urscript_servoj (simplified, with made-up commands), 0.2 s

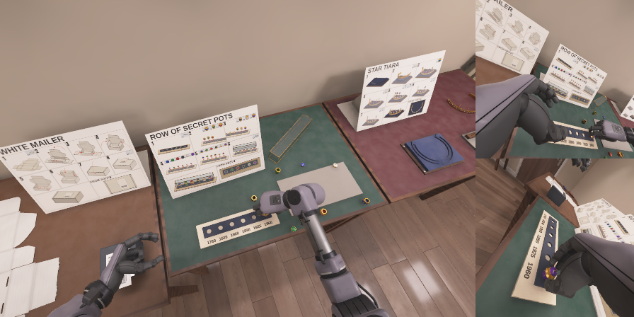R joints 0 6 97 45 -80 -78, 420 -196 40, 12 4 -99, 25 97 7, 27, tips 15 25 125, 22 68 126, 5 67 125, -11 40 64, -27 38 58. L joints -26 23 134 52 -51 52, 369 172 236, 8 -90 -43, -95 -20 23, 48, tips 15 -16 124, 23 -78 126, 5 -78 125, -11 -40 66, -27 -38 59. Torso joints 581. Base. Head -17 60. Camera 223 -20 877, 47 -15 -87, -30 -96 0
right: servoj([-0.0013, 0.1097, 1.6859, 0.7805, -1.4013, -1.3554])
right: rq_move(182)
right: set_thumb([0.015, 0.025, 0.125])
right: set_index([0.022, 0.068, 0.126])
right: set_middle([0.005, 0.067, 0.125])
right: set_ring([-0.011, 0.040, 0.064])
right: set_little([-0.027, 0.038, 0.058])
left: servoj([-0.4498, 0.4070, 2.3453, 0.9032, -0.8929, 0.9026])
left: rq_move(128)
left: set_thumb([0.015, -0.016, 0.124])
left: set_index([0.023, -0.078, 0.126])
left: set_middle([0.005, -0.078, 0.125])
left: set_ring([-0.011, -0.040, 0.066])
left: set_little([-0.027, -0.038, 0.059])
set_torso([0.581])
set_base([0.000, 0.000, 0.0000])
set_head([-0.3004, 1.0505])

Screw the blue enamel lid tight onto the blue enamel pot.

right: rq_move(183)
right: set_thumb([0.015, 0.026, 0.125])
right: set_middle([0.005, 0.068, 0.125])
right: set_ring([-0.012, 0.040, 0.066])
right: set_little([-0.027, 0.038, 0.059])
left: set_thumb([0.015, -0.015, 0.124])
left: set_index([0.023, -0.079, 0.126])
